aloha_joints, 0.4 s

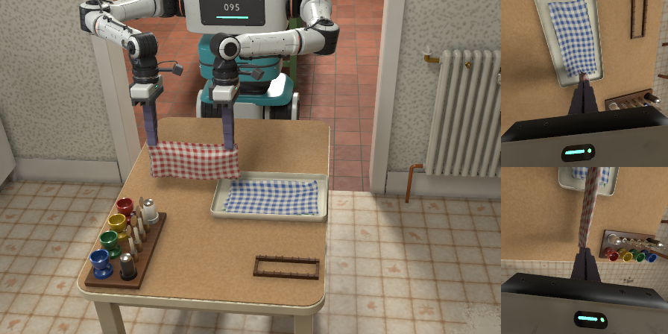R joints 100 27 -95 76 91 -84 -42, 591 -153 174, 18 1 -98, 98 0 18, 2. L joints 91 12 -80 67 -102 94 -36, 590 59 175, 18 1 -98, 98 1 18, 2. Torso joints 365. Base. Camera 1868 350 1017, -80 -15 -58, -15 99 -5
[1.592, 0.211, -1.397, 1.171, -1.776, 1.644, -0.625, 0.01, 1.748, 0.477, -1.664, 1.328, 1.594, -1.470, -0.726, 0.01, 0.365, 0.000, 0.000, 0.000]

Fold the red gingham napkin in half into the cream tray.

[1.580, 0.338, -1.406, 1.284, -1.820, 1.596, -0.641, 0.00, 1.735, 0.382, -1.661, 1.302, 1.526, -1.425, -0.648, 0.00, 0.365, 0.000, 0.000, 0.000]
